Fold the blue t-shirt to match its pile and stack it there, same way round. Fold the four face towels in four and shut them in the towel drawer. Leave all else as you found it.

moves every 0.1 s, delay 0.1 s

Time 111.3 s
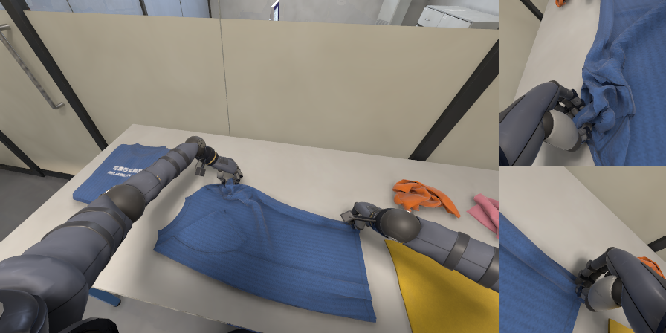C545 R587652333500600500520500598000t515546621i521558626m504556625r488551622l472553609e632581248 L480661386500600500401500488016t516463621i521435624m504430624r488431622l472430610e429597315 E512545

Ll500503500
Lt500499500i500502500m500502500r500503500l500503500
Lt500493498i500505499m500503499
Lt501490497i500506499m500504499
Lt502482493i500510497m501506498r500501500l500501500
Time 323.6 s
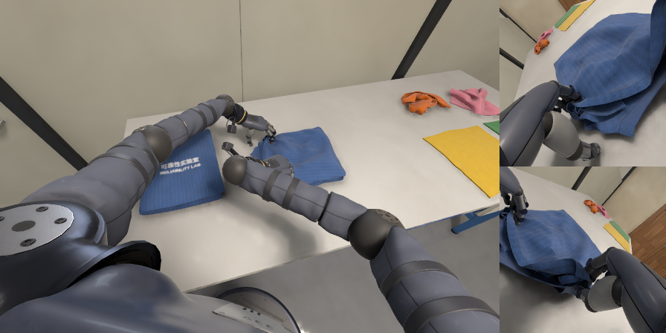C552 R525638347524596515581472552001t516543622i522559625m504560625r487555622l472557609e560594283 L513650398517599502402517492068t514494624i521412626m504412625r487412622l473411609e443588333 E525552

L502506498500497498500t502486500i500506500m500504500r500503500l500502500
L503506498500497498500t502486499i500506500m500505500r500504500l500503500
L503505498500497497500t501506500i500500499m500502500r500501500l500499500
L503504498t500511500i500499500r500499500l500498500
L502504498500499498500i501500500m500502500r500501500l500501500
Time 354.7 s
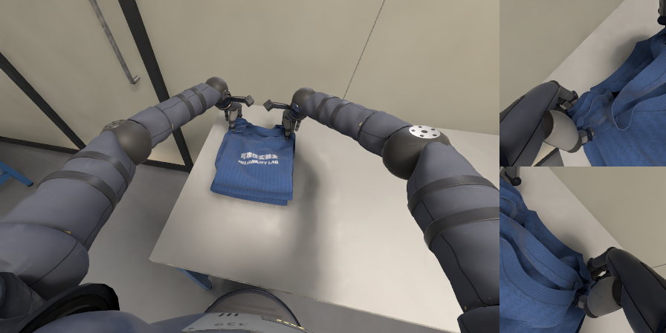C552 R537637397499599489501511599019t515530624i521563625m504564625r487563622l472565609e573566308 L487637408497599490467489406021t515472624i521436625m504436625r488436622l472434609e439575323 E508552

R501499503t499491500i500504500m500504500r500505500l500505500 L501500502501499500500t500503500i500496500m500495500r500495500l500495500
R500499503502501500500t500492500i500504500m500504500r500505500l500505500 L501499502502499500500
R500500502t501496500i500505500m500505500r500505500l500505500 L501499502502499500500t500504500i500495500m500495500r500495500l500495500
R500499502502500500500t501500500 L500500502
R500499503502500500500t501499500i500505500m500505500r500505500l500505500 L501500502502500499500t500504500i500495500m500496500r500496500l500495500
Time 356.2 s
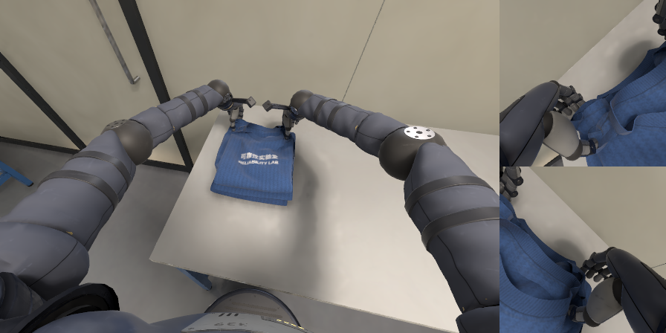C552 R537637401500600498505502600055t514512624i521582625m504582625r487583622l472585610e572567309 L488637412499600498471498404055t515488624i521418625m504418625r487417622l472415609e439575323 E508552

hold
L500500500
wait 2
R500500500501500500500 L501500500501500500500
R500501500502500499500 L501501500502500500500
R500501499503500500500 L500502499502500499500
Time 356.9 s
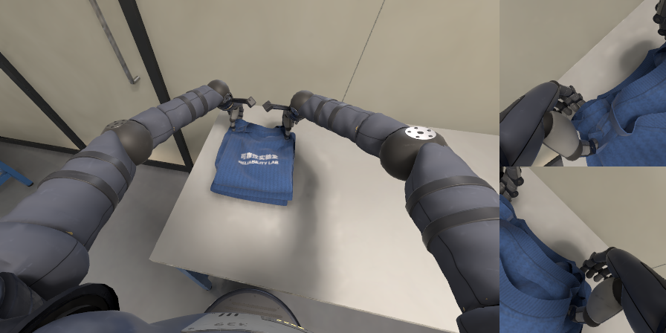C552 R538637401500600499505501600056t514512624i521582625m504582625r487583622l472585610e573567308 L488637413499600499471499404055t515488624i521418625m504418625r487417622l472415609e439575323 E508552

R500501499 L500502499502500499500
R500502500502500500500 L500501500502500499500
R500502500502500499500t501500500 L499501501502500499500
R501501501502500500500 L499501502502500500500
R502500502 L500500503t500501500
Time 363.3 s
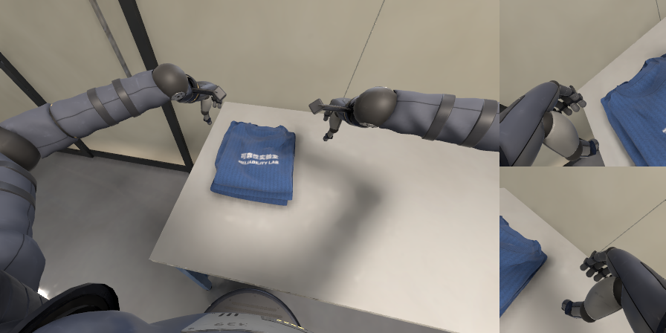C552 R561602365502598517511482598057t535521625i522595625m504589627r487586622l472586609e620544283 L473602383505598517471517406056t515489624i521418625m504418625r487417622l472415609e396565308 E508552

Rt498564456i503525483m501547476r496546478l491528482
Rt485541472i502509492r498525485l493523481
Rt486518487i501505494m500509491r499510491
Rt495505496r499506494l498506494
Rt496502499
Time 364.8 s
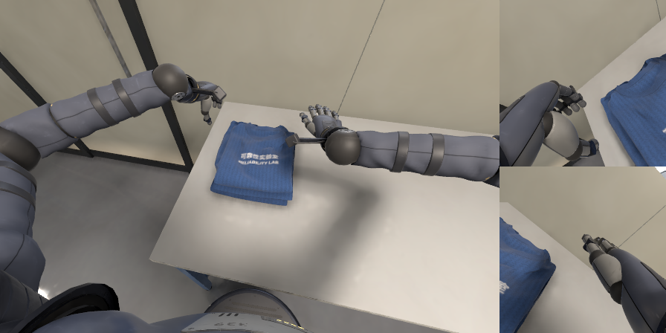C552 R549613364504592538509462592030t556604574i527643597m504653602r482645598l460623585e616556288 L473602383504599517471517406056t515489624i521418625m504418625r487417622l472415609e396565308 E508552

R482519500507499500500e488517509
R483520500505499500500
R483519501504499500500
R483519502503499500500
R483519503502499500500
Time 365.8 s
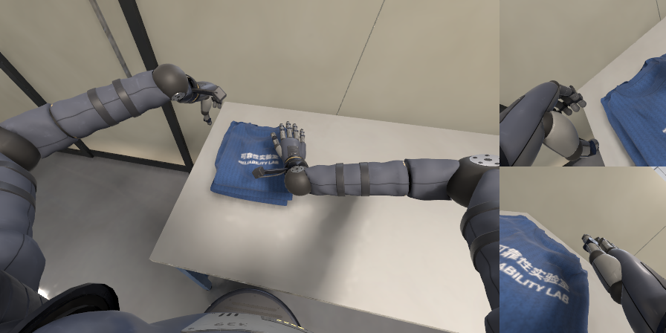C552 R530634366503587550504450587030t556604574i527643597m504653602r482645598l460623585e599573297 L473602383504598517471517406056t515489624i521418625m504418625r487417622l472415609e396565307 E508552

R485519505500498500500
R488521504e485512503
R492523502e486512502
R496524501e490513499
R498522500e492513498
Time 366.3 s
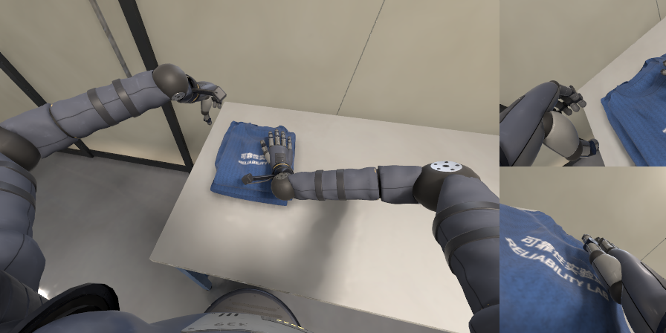C552 R522645369502587550503450587030t556604574i527643597m504653602r482645598l460623585e590580299 L473602383504598517471517406056t515489624i521418625m504418625r487417622l472415609e396565307 E508552

R499517500e494511498
R500513500e496508498
R500509500e497505499
R500505500
hold
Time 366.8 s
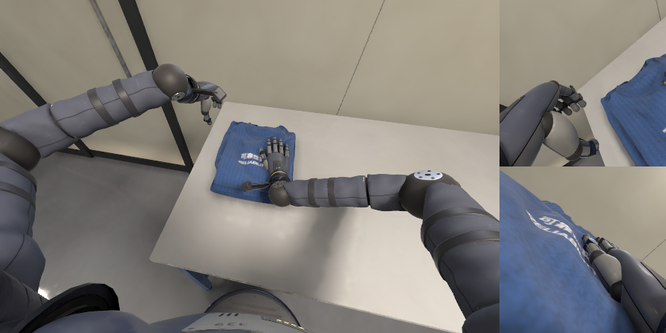C552 R522654369502587550503450587030t556604574i527643597m504653602r482645598l460623585e587585298 L473602383505598517471517406056t515489624i521418625m504418625r487417622l472415609e396565308 E508552

R500501499
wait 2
R500498500
R500494500
R499489500
R498486499
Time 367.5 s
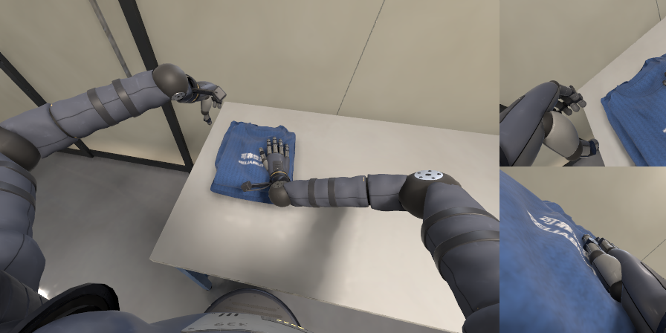C552 R522653368501587549503451587030t555604574i527643597m504653602r482645598l460623585e587585298 L473602383505599517471517406056t515489624i521418625m504418625r487417622l472415609e396565307 E508552

R495484498
R491484498e496492505
R484490497500499500500e490495506
R480497496e486501505
R478500495500499500500e485504504
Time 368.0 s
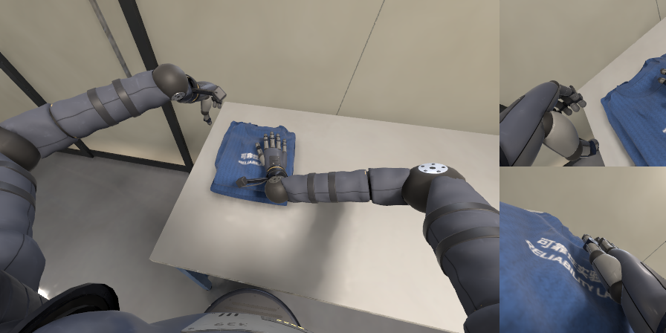C552 R517646368501587550502450587030t555604574i527643597m504653602r482645598l460623585e586582300 L473602383504598517471517406056t515489624i521418625m504418625r487417622l472415609e396565308 E508552

R479500496500498500500e485504503
R479500496e484504503
R479501496501499500500e484504503
R483507496500499500500
R488513496
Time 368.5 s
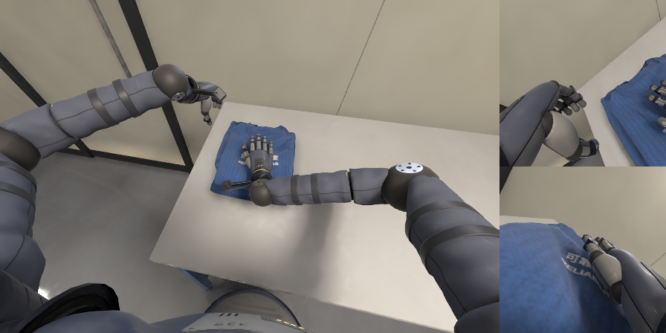C552 R505646365500587550500450587030t555604574i527643597m504653602r482645598l460623585e577584302 L473602383504599517471517406056t515489624i521418625m504418625r487417622l472415609e396565308 E508552

R493515497
R497515499
R498512499
R499508499
hold
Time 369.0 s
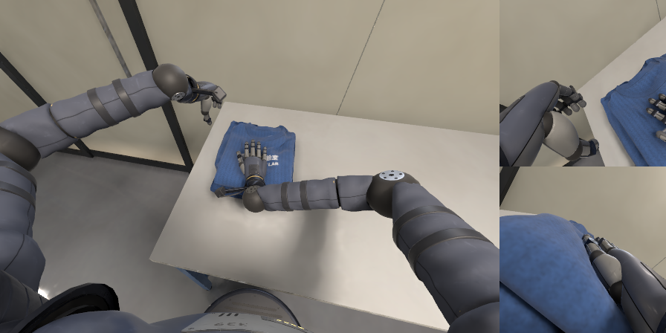C552 R501653364500587550500450587030t555604574i527643597m504653602r482645598l460623585e573589301 L473602383504599517471517406056t515489624i521418625m504418625r487417622l472415609e396565307 E508552

R501501500
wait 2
R500500500
hold
R500495500
R501489499e503492503
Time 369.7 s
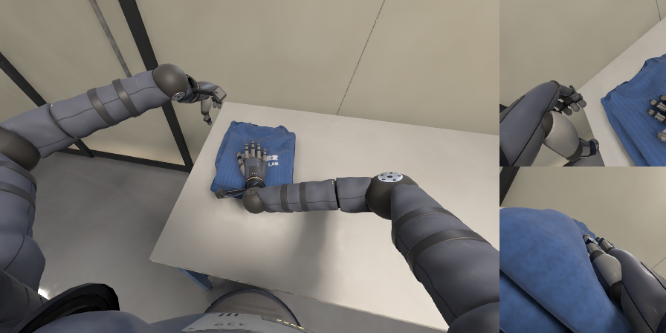C552 R502654364500587550500450587030t555604574i527643597m504653602r482645598l460623585e573590301 L473602383505599517471517406056t515489624i521418625m504418625r487417622l472415609e396565307 E508552

R503482499e507488504
R504477499e510486504
R508470499e514484504
R512465499e518480504
R515464498e521479502
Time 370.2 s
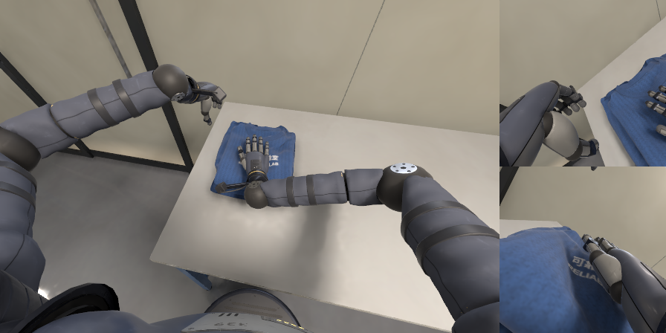C552 R504644363500587550500450587030t555604574i527643597m504653602r482645598l460623585e578583302 L473602383505599517471517406056t515489624i521418625m504418625r487417622l472415609e396565307 E508552

R518466498499501500500e521477501
R521468498
R524469499498501500500
R527472499498501500500
R529474499498501500500e526478492
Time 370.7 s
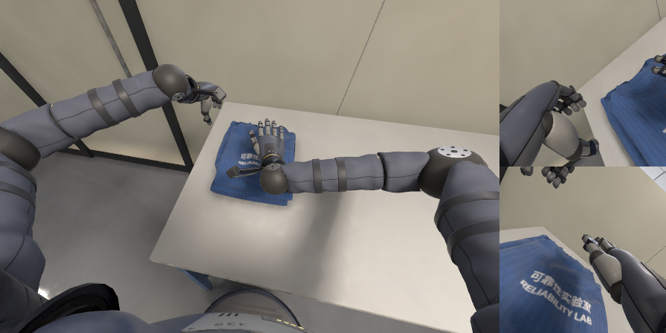C552 R514625362500588548501452588030t555604574i527643597m504653602r482645598l460623585e591572302 L473602383505599517471517406056t515489624i521418625m504418625r487417622l472415609e396565307 E508552

R530476499497502500500
R531477499497502500500
R533480498497502500500
R534482499497502500500e526481484
R531485499
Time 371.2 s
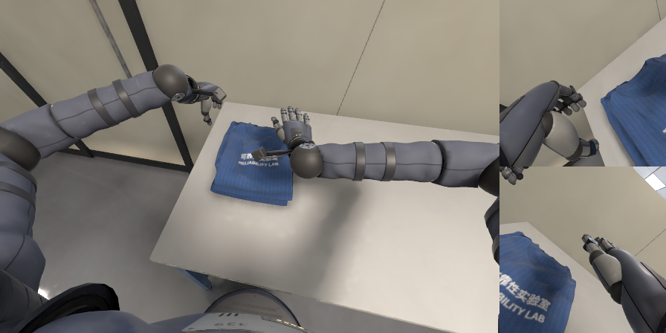C552 R531613362502590544504456590030t555604574i527643597m504653602r482645598l460623585e606562295 L473602383505599517471517406056t515489624i521418625m504418625r487417622l472415609e396565307 E508552

R525488499498501500500
R519492499498501500500
R514495500
R508497500499501500500
hold
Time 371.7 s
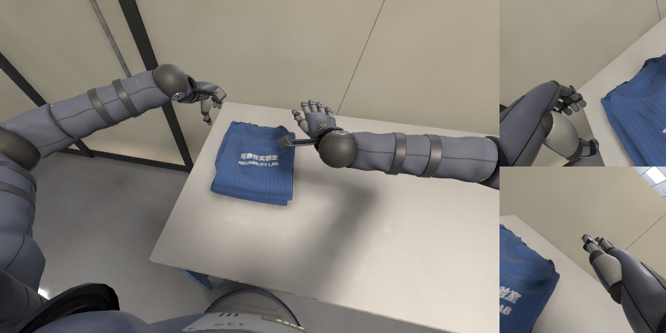C552 R544607361502591541506459591030t555604574i527643597m504653602r482645598l460623585e615556288 L473602383505598517471517406056t515489624i521418625m504418625r487417622l472415609e396565308 E508552

hold
hold
Rt502499501i500499502
Rt517484510i498492509m500494506r500498502
Rt522456528i496481518m500480516r502491509l502497503
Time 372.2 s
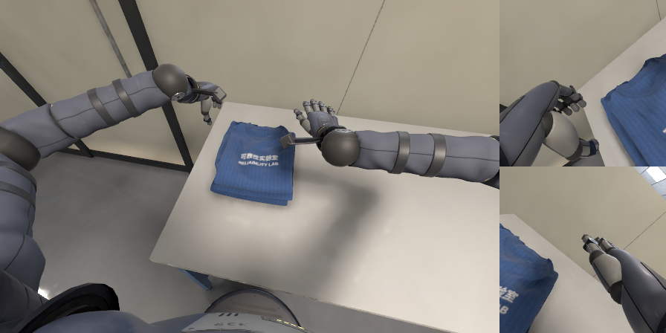C552 R545606361502591540506460591030t556603574i527643597m504653602r482645598l460623585e616555288 L473602383505599517471517406056t515489624i521418625m504418625r487417622l472415609e396565307 E508552

Rt503427543i495473521m500473518r503485514l505493508
Rt461412541i496475516m500467514r504471519l508488513
Rt441426522i498483509m500473508r503472515l509486512
Rt453458505i499490505m500483504r502481508l506491507
Rt478480497r501491503
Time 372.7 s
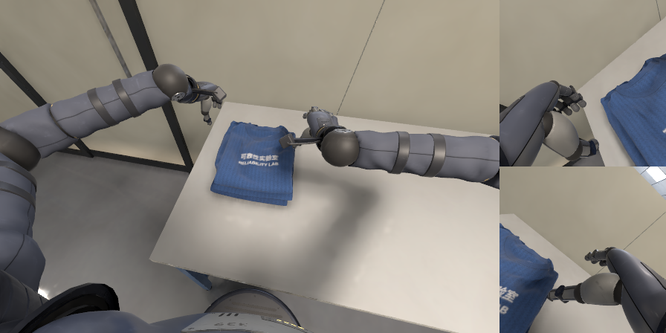C552 R545606361503591540506460591090t539507626i521611622m504614623r486616619l468611597e616556288 L473602383505599517471517406056t515489624i521418625m504418625r487417622l472415609e396565307 E508552

Rt492493498m500497501l501497502
Rl501497502 E495499
Rl501499501 E478495
Rl501500501 E450489
E419483
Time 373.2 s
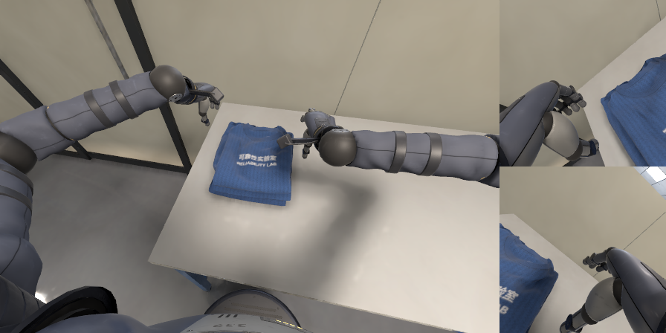C552 R541606362501591540504460591096t516488623i521604625m504606625r487607622l471605602e614556291 L469602382504599517474517405056t515489624i521418625m504418625r487417622l472415609e394565305 E506552

E389477
E366473
E351470
E345468
E348469
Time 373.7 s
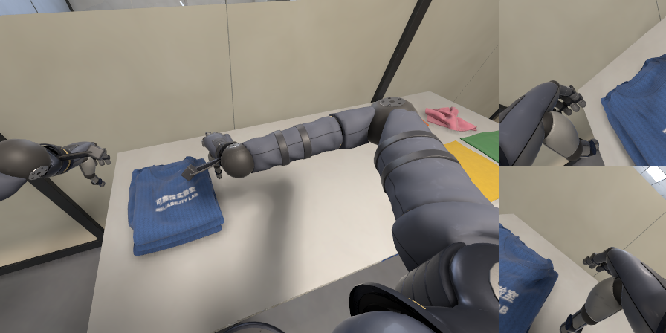C545 R461609360479591534452460578096t515488623i521604625m504606625r487607622l472603603e561558342 L390604336494599516532517407056t515489624i521418625m504418625r487417622l472415609e371567230 E472545

E360471
E381476
E409481
E443488
hold
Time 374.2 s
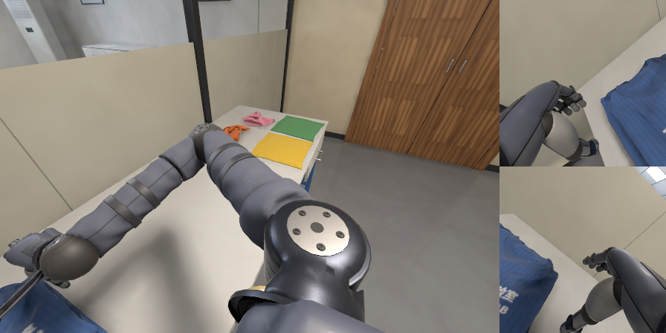C536 R385612299461591511412460526096t515488623i521604625m504606625r487607622l472603603e472561352 L347607233485599508586517451056t515489624i521418625m504418625r487417622l472415609e404570141 E431536

hold
hold
hold
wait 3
B500500498
B500500494
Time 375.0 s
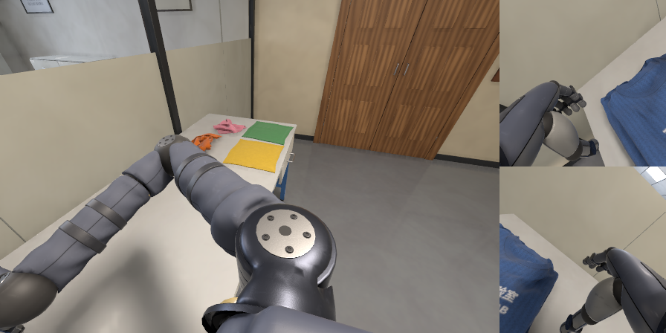C535 R378612287460591507410460517096t515488623i521604625m504606625r487607622l472603603e459562348 L347608218484599506590517460056t515489624i521418625m504418625r487417622l472415609e413571132 E425535

B500500487
B500500481
B500500475
L501500502 B500500470
R500500501 B500500464
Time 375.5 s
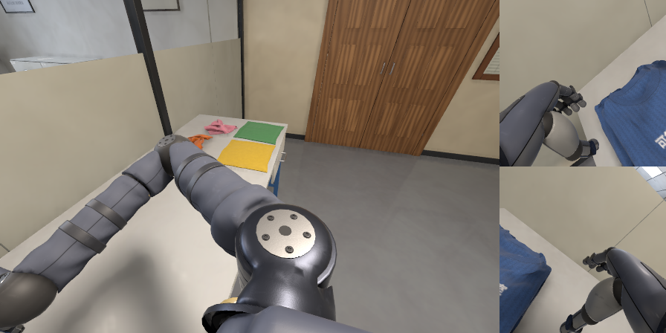C535 R378612287460591507410460517096t515488623i521604625m504606625r487607622l472603603e459562348 L347608218484598507590517460056t515489624i521418625m504418625r487417622l472415609e413571132 E425535

B500500459
R501500501 B500500454
B500500449
L500499501 B500500444
B500500440
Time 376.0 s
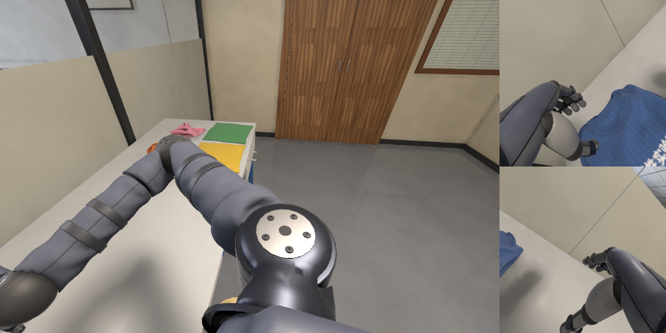C535 R378613287460591507410460517096t515488623i521604625m504606625r487607622l472603603e460562348 L348608218484599507590517460056t515489624i521418625m504418625r487417622l472415609e413571132 E425535

B500500436
B500500432
R501499501 L501500501500501500500 B500500429
B500500426
B500500423
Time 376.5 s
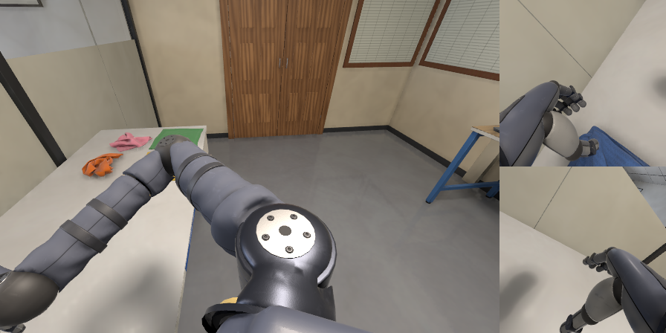C535 R378613287460591507410460517096t515488623i521604625m504606625r487607622l472603603e460562348 L348608218484599507590517460056t515489624i521418625m504418625r487417622l472415609e413571132 E425535

B500500421
B500500419
B500500417
B500500416
B500500415
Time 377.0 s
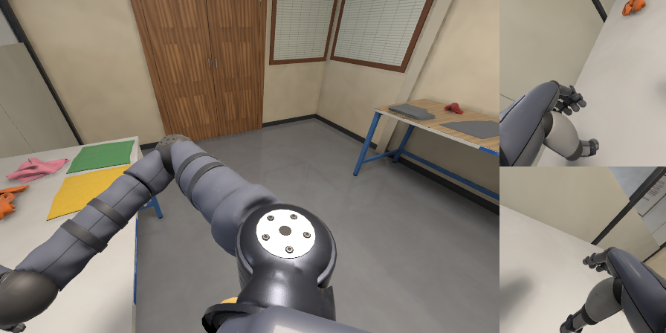C535 R378612287460591507410460517096t515488623i521604625m504606625r487607622l472603603e460562348 L348608218484599507590517459056t515489624i521418625m504418625r487417622l472415609e413571132 E425535

B500500415
B500500415
B500500416
B500500417
B500500419
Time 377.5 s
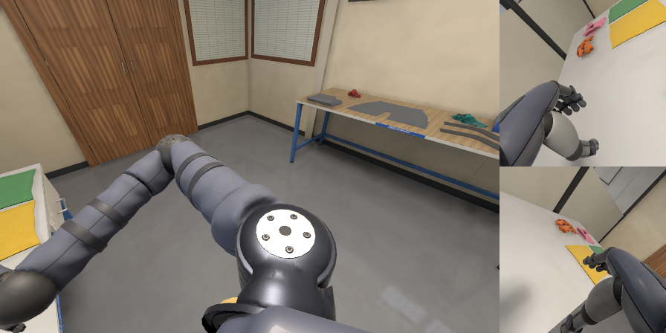C535 R378612287460591507410460517096t515488623i521604625m504606625r487607622l472603603e460562348 L348608218484599507590517459056t515489624i521418625m504418625r487417622l472415609e413571132 E425535

B500500421
B500500423
B500500425
B500500428
R500500500 B500500432
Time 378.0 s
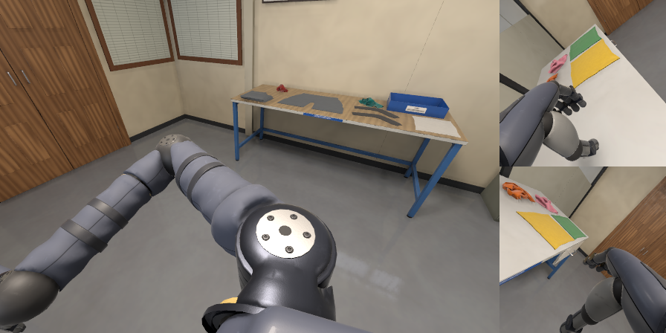C535 R378612287460591507410460517096t515488623i521604625m504606625r487607622l472603603e460562348 L348608218484599507590517459056t515489624i521418625m504418625r487417622l472415609e413571132 E425535

B500500436
L500500499 B500500440
B500500444
R500500499 B500500449
B500500454
